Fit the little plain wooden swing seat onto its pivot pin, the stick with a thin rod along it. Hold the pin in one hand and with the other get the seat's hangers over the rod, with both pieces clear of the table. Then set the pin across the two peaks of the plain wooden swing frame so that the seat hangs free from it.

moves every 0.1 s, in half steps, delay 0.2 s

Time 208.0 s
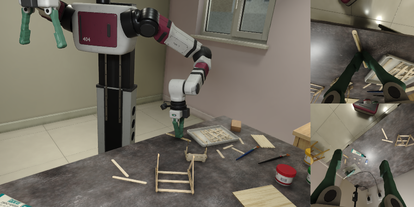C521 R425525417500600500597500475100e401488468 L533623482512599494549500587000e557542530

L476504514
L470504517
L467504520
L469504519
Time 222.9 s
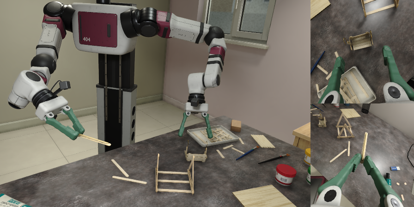C521 R450585405576555465458501409008e395553482 L545609455500588453400500500100e565519520

L500498500
hold
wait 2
L499506496
L501514492
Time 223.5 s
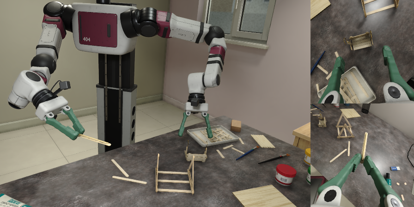C521 R450585405576555465458501409008e395553482 L545608455500588453400500500100e565519520

L500526486
L501534482
L501536480
L501536482
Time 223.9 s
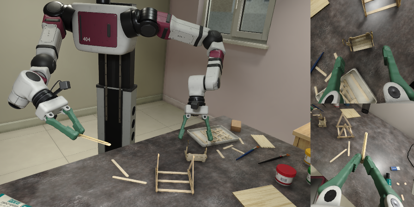C521 R450585405576555465458501409008e395553482 L545612453500588453400500500100e564526522

L499530484
L498522488
L499514492
L499508496
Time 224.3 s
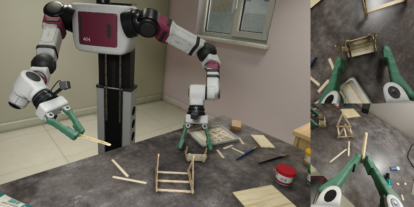C521 R450585405576555465458501409008e395553482 L545619449500588453400500500100e559538523

L500504498
hold
hold
L500500502500500500468
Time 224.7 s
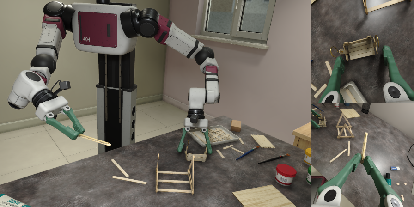C521 R450585405576555465458501409008e395553482 L545622448500588453400500500100e558542523

hold
hold
L500498500
hold
hold
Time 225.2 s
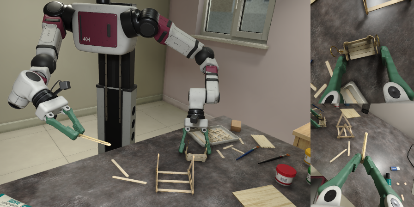C521 R450585405576555465458501409008e395553482 L545622448500588453400500500087e558542523

hold
hold
hold
hold
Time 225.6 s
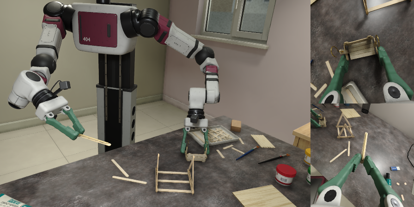C521 R450585405576555465458501409008e395553482 L545622448500588453400500500077e558541523

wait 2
L500494500
R500502500 L498484500
R500502498500500498500 L495470497
L490458489500502500500
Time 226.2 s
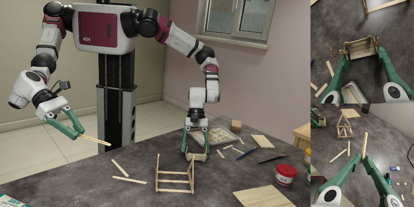C521 R450585405576555465458501409008e395553482 L545621448500588453400500500077e558541523

L478446477500506500500
R498502500 L468436467500508500500
L458432456500508500500
R500500500500500498500 L449432446500510500500
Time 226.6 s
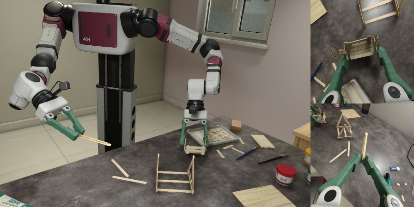C521 R450585405576555465458501409008e395552482 L541610445499588453400500503077e562533519

R500500500 L444434440500512500500
L444434440500514500500
L444436440500514500500
L442444441500514500500
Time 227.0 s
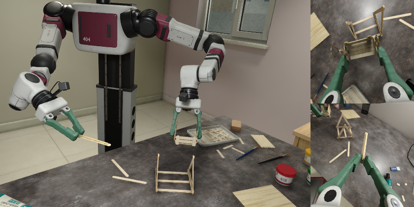C521 R450585405577554465458501409008e395552482 L530595433495588454401500511077e563527508

L439462439498514502500
L439480435498514502500
L438502433498514500500
L436522431498514500500
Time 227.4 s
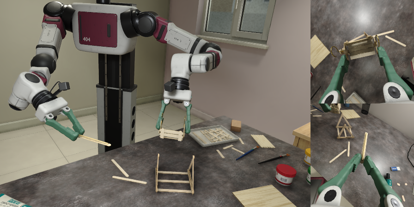C521 R450585405577554465458501409008e395552482 L517585420490588454402500522077e558534495

L434536430500514500500
L432540432500514498500
L435540438498514498500
L441536447498512500500
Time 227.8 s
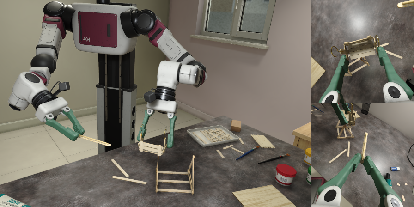C521 R450585405576554465458501409008e395552482 L502590404484589456405499532077e541551482

L451528461498508500500
L463520474498506500500
L478510487
L488504498
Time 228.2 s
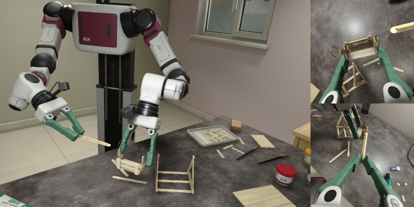C521 R450585404577554465458501409008e394552482 L490597394481588458409500541077e525558472

hold
hold
hold
hold
L498500500
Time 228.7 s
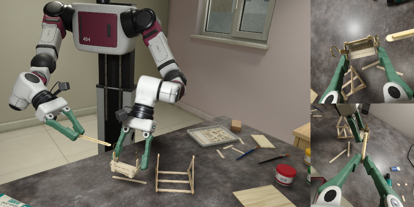C521 R450585405577554465458501409008e395552482 L487598393480588457409500541077e522559471

L494500503
L487498506
L480498511
L472500513
L468500513
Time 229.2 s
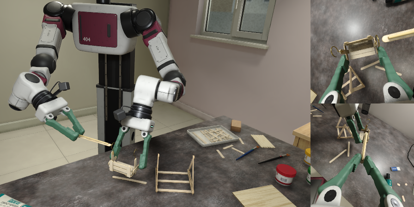C521 R450585405577554465458501409008e395552482 L485598394480588457409500541077e521559471

L464498516
L464498516
L464500516
L464500516
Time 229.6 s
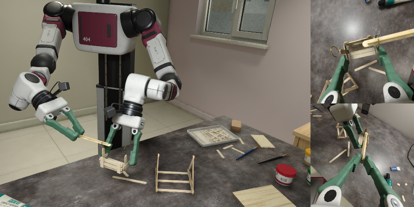C521 R450585405577554465458501409008e395552482 L478598397480588457409500541077e518562472

L466500518
L466500516
L466500516502500500500
L466500516
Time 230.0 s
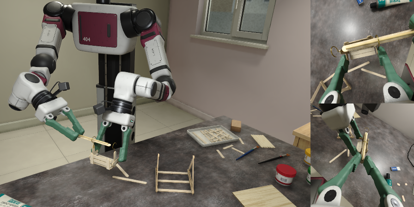C521 R450585405577554465458501409008e395552482 L471598400480588457409500541077e512565473

L474502512
L481502509
L491504506
L496504503
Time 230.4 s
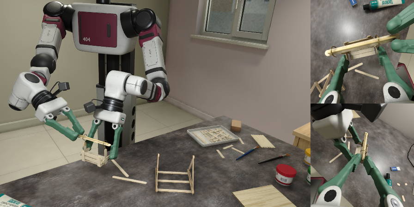C521 R450585405577554465458501409008e395552482 L464599403481589458409500541077e507568474

hold
hold
hold
L500500500500500500511
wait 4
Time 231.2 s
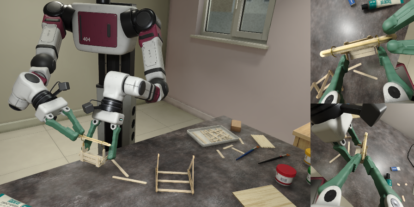C521 R450585405577554465458501409008e395552482 L463599404481589458409499541077e506569475

hold
hold
hold
hold
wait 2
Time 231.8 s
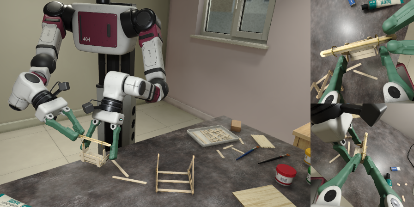C521 R450585405577554465458501409008e395552482 L463599404481589458409499541087e506569475

hold
hold
hold
L503492506
L508484511
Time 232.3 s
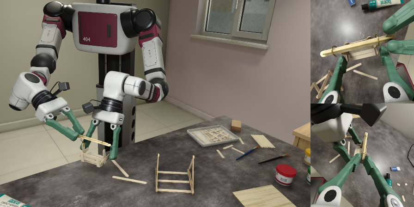C521 R450585405577554465458501409008e395552482 L463599404481589458409499541088e506569475

L513468516
L515452520
L515440516502496502500
L511436508507492503500
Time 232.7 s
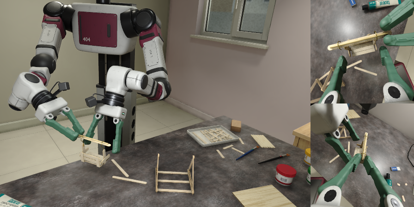C521 R450585405577554465458501409008e394552482 L465595406481589458409500541088e508568475

L504448499513480508500
L499464492523470515500
L496482488531460517500
L492496487535452519500
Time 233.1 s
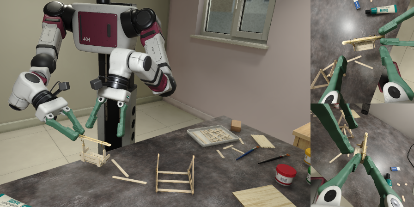C521 R450585405577554465458501409008e395552482 L467583408481590461406495533088e512562469

L490500487536448521500
L492498489535448519500
L494498489537448516500
L492498489537448516500
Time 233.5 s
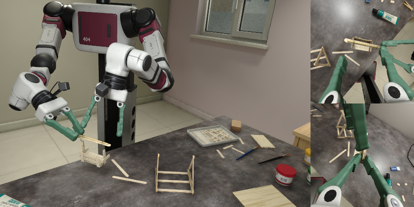C521 R450585404577554465458501409008e395552482 L465581405478595480404475490088e509556461

L492498489537448514500
L492498489538448512500
L490498489538448510500
L490498489538450508500
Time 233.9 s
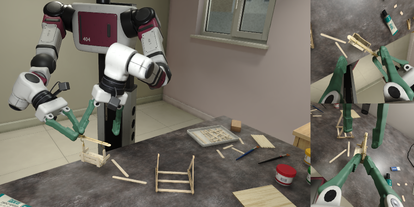C521 R450585405577554465458501409008e395552482 L464580403471596498420475446088e506549455

L492498489537452506500
L494498489533458505500
L495498493525470504500
L497498496514482502500
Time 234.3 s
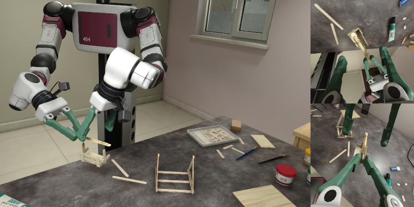C521 R450585405577554465458501409008e395552482 L462580400464592514447492415088e501540449

L498498498506490501500
hold
hold
L500506500498500500460
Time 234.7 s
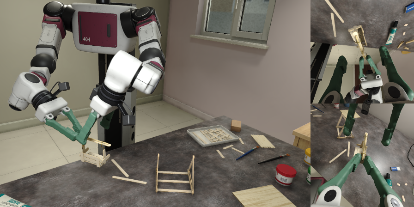C521 R450585405577554465458501409008e395552482 L461579399460590519459500409088e499536446

L500514500500500500460
L500522502500502500460
L498526502
L498524500500500498500
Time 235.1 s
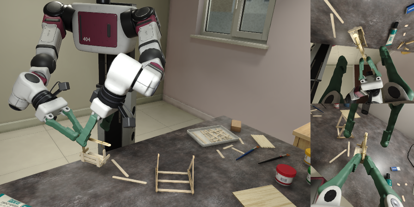C521 R450585405577554465458501409008e395552482 L461581399460590518459500409088e499536447

L500516500500500498460
L500508500498500500460
L500502500498500500460
L500498500500500500460
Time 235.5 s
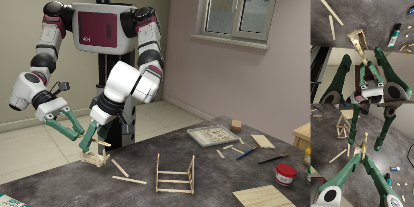C521 R450585405577554465458501409008e395552482 L461586399461590518458500409059e498537447

L500500500500500500460
L500500500500500500463
hold
hold
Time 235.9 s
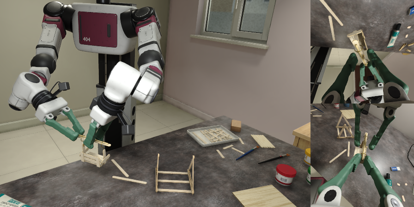C521 R450585405577554465458501409008e395552482 L461586399460590518458500409023e498538447

hold
R500500500500500500518
hold
hold
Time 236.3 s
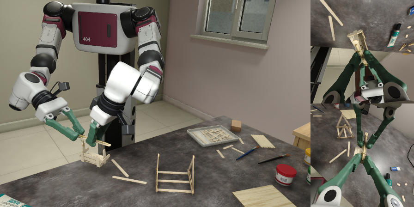C521 R450585405577554465458501409008e395552482 L461586399460590518458500409009e498538447

hold
hold
hold
hold
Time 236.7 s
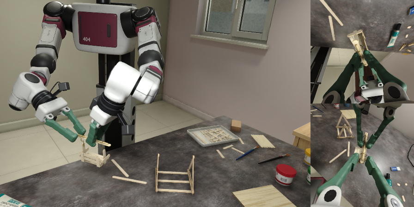C521 R450585404577554465458501409023e395552482 L461586399460590518458500409009e498538447

hold
R494498503
R489498506
R481500509
R474500512 L500500502
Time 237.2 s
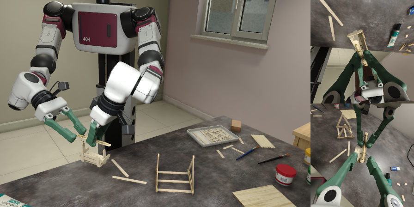C521 R449585405577554465458501409027e394553482 L461586399460590518458500409009e498538447

R466500516 L505500507500498500500
R460500519 L510502513500496500500
R459500519 L516504522500496500500
R464500518 L522504533500494500500
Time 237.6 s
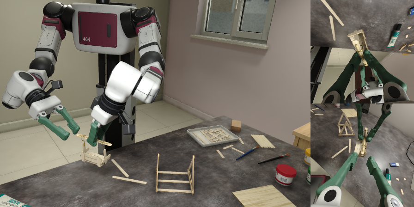C521 R443585408577554465458501409027e391557485 L462586400460590518459500409009e499539448

R472500515 L533506541500490500500
R480498511 L545506549502488500500
R487500506 L556508556502488502500
R494500503 L564510558502488502500
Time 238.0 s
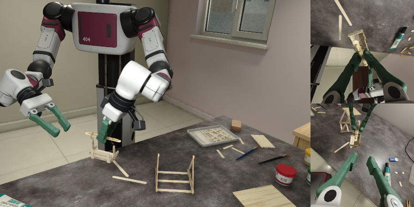C521 R436585411577554465458501409027e387561489 L466587406460590515464499407009e507547454

L572512555502484502500
R500500500 L577512552500484500500
L582512545500484500500
L585512539500484500500
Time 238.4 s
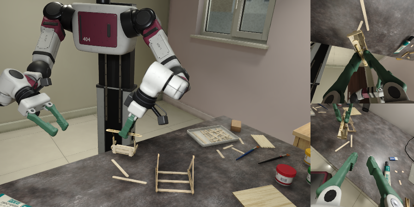C521 R434585412577554465458501409027e386561490 L483590420458590510476499403009e523554467

L588512532500484500500
L589512524500484500500
L586510516502484500500
L577510512500486500500
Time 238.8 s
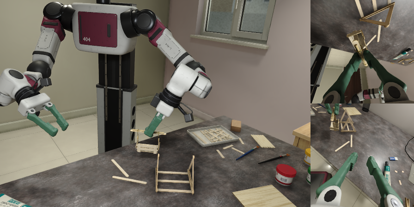C521 R434585412577554465458501409027e386561490 L502592428457590504488499401009e541551480

L564508506500488500500
L551506504500492500500
L535504500500494498500
L520504501
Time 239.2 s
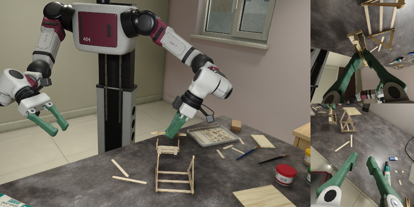C521 R434585412577554465458501409027e386561490 L518594430456590501498500400009e550545488

L510502500
L502500500500500500500
hold
hold
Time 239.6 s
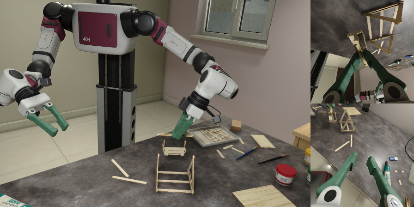C521 R434585412577554465458501409027e386561490 L522595430457590500500500400009e551543489

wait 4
L501500494
L500502488
L500506478
L498506466
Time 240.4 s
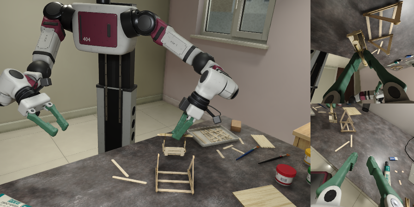C521 R434585412577554465458501409027e386561490 L522595429457590500500500400009e551543489

L501508457500500500500
L500508453
L500508453
L501508455
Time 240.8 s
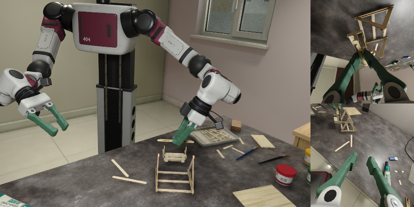C521 R434585412577554465458501409027e386561490 L522597421456590500500500400009e546545482

L500506462
L499506468
L500506478
L500504486
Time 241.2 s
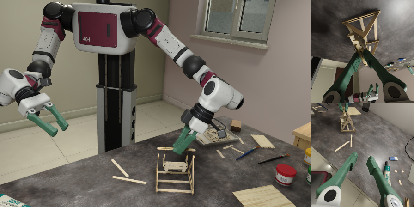C521 R434585412577554465458501409027e386561490 L522598412456590500500500400009e539544472

L501502492
L501502494
hold
hold
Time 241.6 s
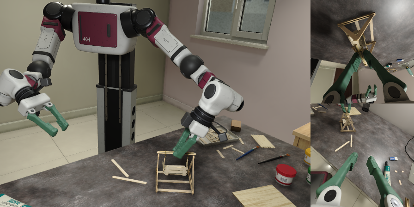C521 R434585412577554465458501409027e386561490 L522599409456590500500500400009e536543467

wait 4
L498500500
hold
L498502500
L498504500
L500504500
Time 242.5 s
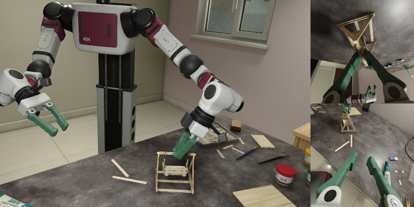C521 R434585412577554465458501409027e386561490 L522599409457590500500500400009e535543467

L500502500
hold
hold
hold
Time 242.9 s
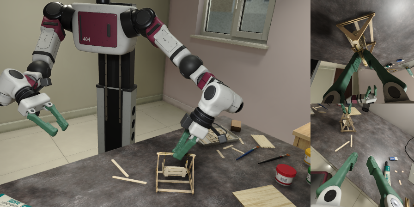C521 R434585412577554465458501409027e386561490 L522600409456590500500500400009e535543467

hold
hold
hold
L500502500500500500522
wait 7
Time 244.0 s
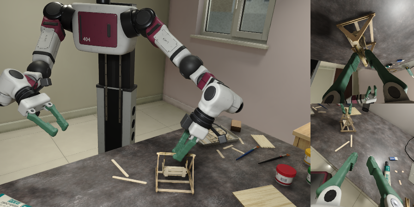C521 R434585412577554465458501409027e386561490 L522600409456590500500500400021e535543467

hold
hold
L500494500500500500530
L500486502
L502474502
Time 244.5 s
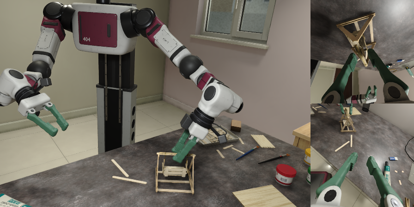C521 R434585412577554465458501409027e386561490 L522600409456590500500500400031e535543467

L504462501
L508450501
L512444500
L516442501
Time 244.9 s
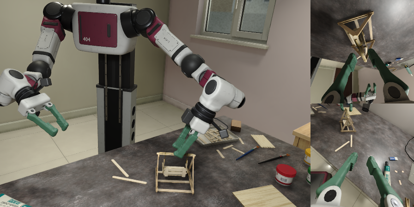C521 R434585412577554465458501409027e386561490 L522595409457590500500500400035e537542468

L516446501
L512458500
L508472499
L502488500
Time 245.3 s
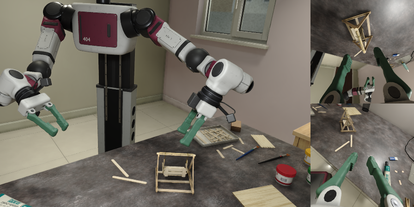C521 R434585412577554465458501409027e386561490 L526583409457590500500500400061e541536468

hold
L500500502
hold
hold
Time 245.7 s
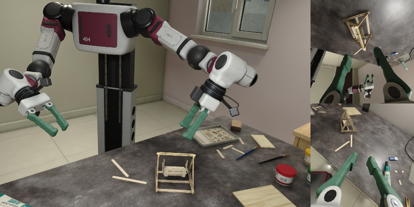C521 R434585412577554465458501409027e386561490 L527579409456590500500500400061e541534467

L500500500
hold
hold
hold
